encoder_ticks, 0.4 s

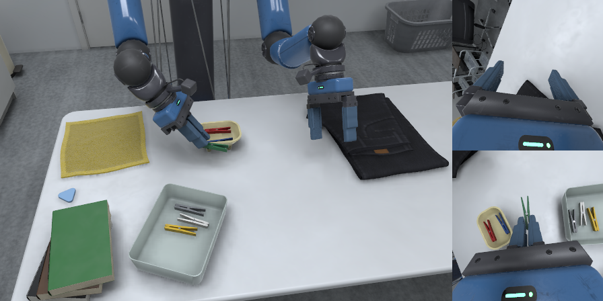R joints -6 33 89 35 -101 130, 642 -30 109, 21 59 -78, 94 -34 0, 10. L joints 5 31 99 3 -93 108, 699 261 139, 60 1 -80, -74 -37 -56, 94. Torso joints 506. Camera 1281 -63 692, -71 10 -70, 14 99 0
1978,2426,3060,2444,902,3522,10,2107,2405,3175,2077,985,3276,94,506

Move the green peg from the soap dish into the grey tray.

1986,2492,2936,2366,1037,3622,0,2107,2405,3175,2077,985,3276,94,506
